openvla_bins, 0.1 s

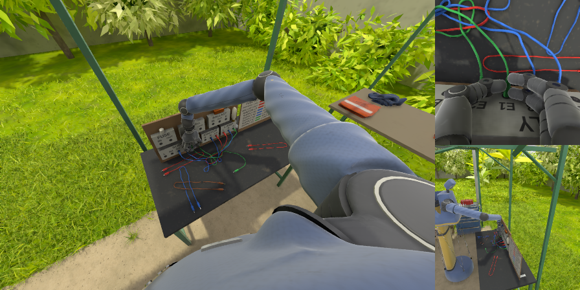R -183 24 1069, -3 62 78, -86 38 -34, 1, tips 0 -13 160, 15 9 161, -15 12 162. Base. Head -23 49. Camera 913, 0 -65 -76

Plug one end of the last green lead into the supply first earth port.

128 128 128 128 128 128 0 128 118 134 128 138 132 128 137 132 128 128 128 128 128
